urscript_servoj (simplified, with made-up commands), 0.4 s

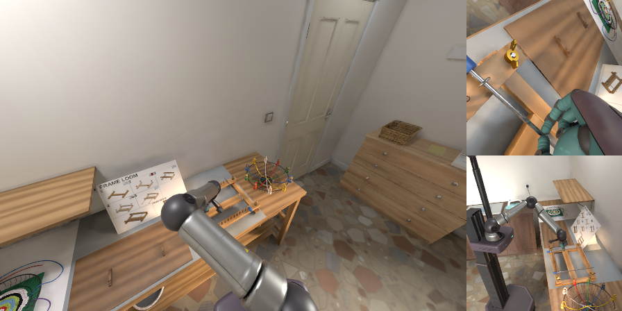R joints -44 74 -47 81 -89 -65 26, 568 216 64, 30 -10 -95, -37 91 -21, 0, tips 17 36 106, 19 53 108, 6 45 65, -10 42 58, -22 41 52. Torso joints 850. Base. Camera 28 140 889, 78 -15 -60, -19 -98 0
servoj([-0.7751, 1.2889, -0.8135, 1.4175, -1.5539, -1.1353, 0.4510])
rq_move(255)
set_thumb([0.017, 0.036, 0.106])
set_index([0.019, 0.053, 0.108])
set_middle([0.006, 0.045, 0.065])
set_ring([-0.010, 0.042, 0.058])
set_little([-0.022, 0.041, 0.052])
set_torso([0.850])
set_base([0.000, 0.000, 0.0000])

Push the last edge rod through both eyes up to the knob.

servoj([-0.7596, 1.3051, -0.8123, 1.3641, -1.5563, -1.1346, 0.4762])
rq_move(254)
set_thumb([0.018, 0.039, 0.104])
set_index([0.020, 0.050, 0.106])
set_middle([0.006, 0.045, 0.064])
set_ring([-0.010, 0.041, 0.058])
set_little([-0.021, 0.041, 0.052])
